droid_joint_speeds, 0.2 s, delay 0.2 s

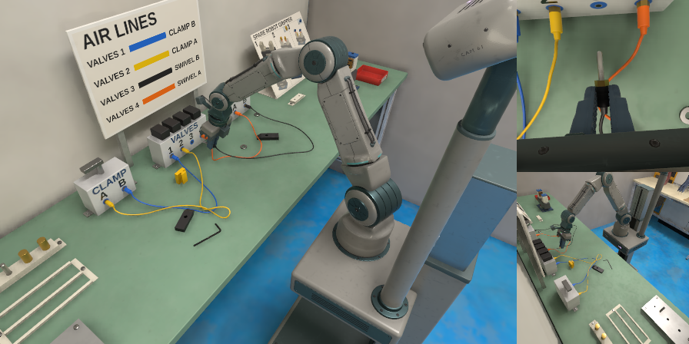R joints 19 30 21 99 -18 35 11, 647 -25 72, 32 0 -95, 1 -100 1, 12. Torso joints 455. Base. Camera -53 691 810, 43 -62 -66, -82 -57 0

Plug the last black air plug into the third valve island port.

[-0.05, 0.09, -0.03, -0.10, -0.02, 0.02, 0.05, 1.00, 0.000, 0.000, 0.000, 0.00]
